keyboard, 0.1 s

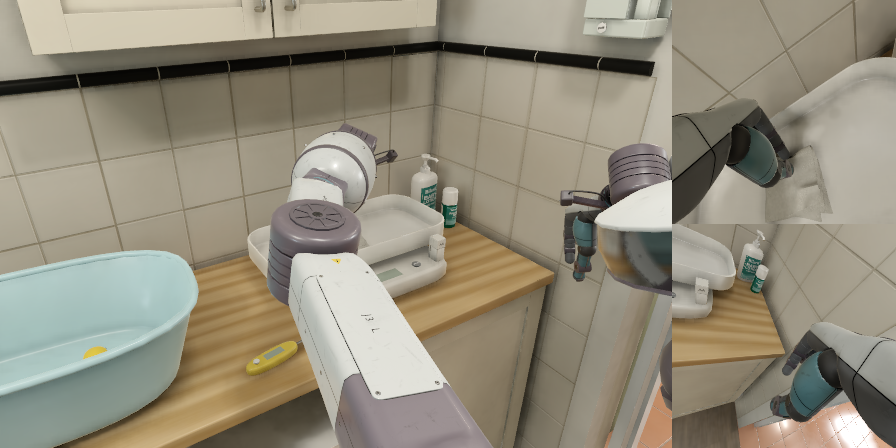R 459 490 797, 0 100 0, 17 0 99, 24, tips 21 28 154, 22 89 155, 9 54 93. L 2 527 1060, 5 99 -9, 49 -10 -86, 0, tips 22 -45 153, 24 -71 154, 9 -54 93. Camera 625, -1 44 90, 100 3 0

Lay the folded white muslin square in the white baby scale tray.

L> d1 r7 s1 e2 thumb 0 1 0 index 0 -2 1
